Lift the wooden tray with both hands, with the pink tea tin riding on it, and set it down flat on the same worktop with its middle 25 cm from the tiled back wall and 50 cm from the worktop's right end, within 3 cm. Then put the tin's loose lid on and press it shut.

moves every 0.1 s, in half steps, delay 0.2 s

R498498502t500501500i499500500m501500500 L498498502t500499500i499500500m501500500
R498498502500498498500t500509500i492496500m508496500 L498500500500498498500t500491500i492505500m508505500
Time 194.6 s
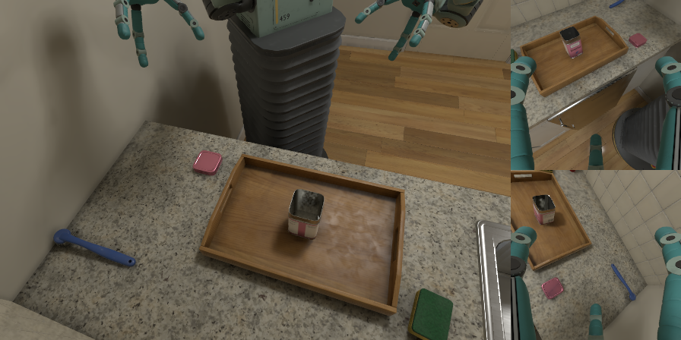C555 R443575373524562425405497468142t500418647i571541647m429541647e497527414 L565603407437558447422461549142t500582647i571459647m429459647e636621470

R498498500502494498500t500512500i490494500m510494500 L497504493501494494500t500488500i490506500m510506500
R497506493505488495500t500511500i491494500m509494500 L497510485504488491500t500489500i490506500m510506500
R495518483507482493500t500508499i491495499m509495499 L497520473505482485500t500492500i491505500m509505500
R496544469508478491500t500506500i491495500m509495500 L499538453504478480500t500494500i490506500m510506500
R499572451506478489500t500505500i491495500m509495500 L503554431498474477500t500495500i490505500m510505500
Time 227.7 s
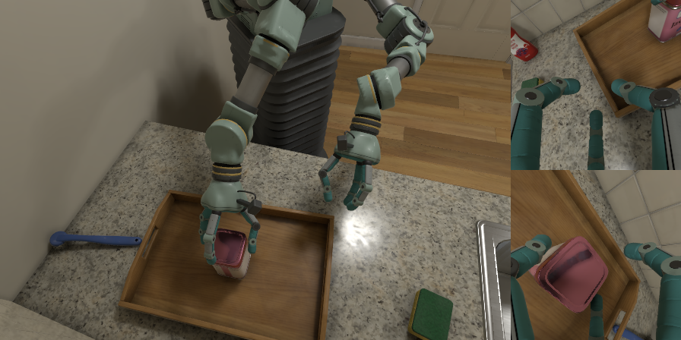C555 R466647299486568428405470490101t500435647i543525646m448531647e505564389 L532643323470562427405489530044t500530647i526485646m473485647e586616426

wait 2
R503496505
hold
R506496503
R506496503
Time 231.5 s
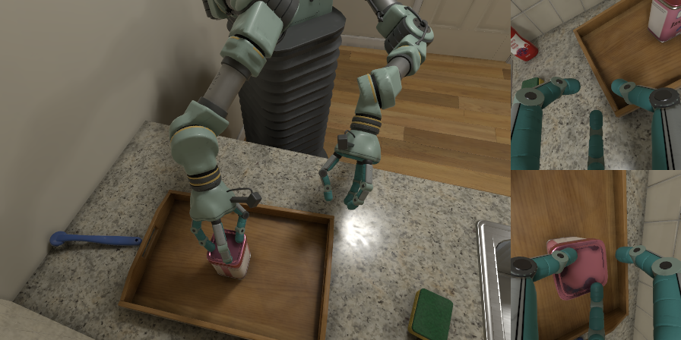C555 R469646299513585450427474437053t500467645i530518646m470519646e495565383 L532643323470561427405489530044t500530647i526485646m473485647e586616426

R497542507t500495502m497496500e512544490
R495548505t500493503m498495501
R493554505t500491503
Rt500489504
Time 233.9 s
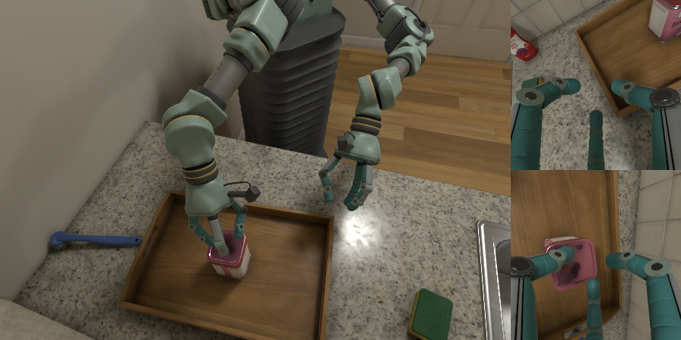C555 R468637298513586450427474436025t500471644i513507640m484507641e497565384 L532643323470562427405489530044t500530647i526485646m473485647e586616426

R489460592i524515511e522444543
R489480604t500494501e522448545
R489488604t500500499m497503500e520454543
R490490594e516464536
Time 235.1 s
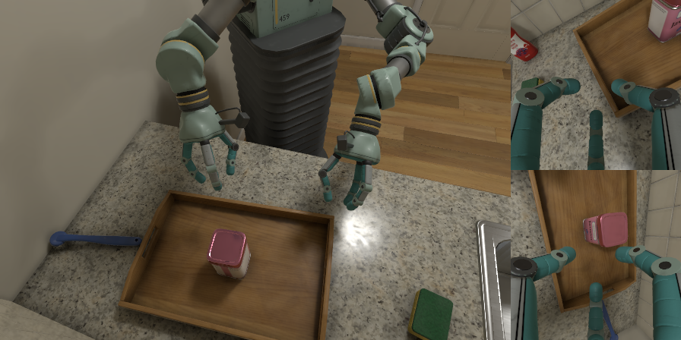C555 R465626330513586450427474436055t500464647i530517647m470518646e504543401 L532643323470562427405489530044t500530647i526485646m473485647e586616426

hold
hold
hold
hold
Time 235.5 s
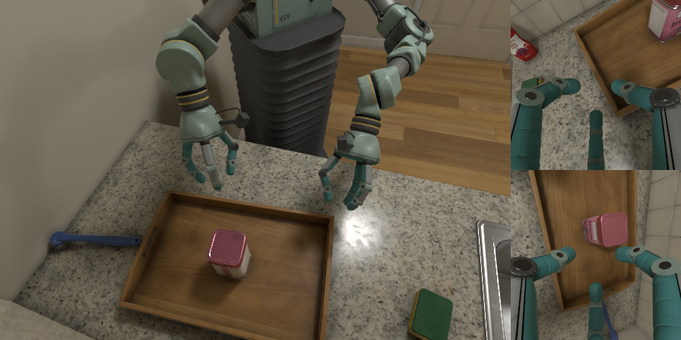C555 R465626330513586450427474436055t500464647i530517647m470518646e504543401 L532643323470562427405489530044t500530647i526485646m473485647e586616426

hold
hold
hold
hold
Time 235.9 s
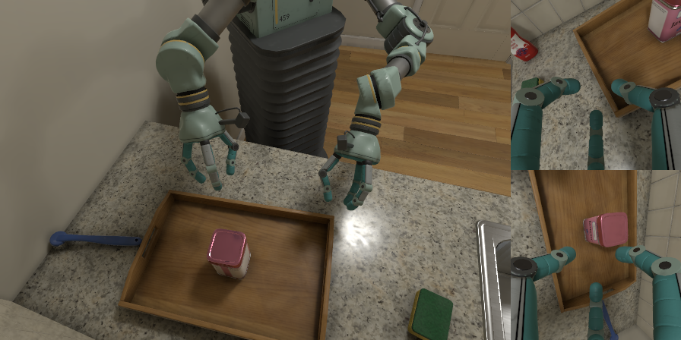C555 R465626330513586450427474436055t500464647i530517647m470518646e504543401 L532643323470562427405489530044t500530647i526485646m473485647e586616426

done
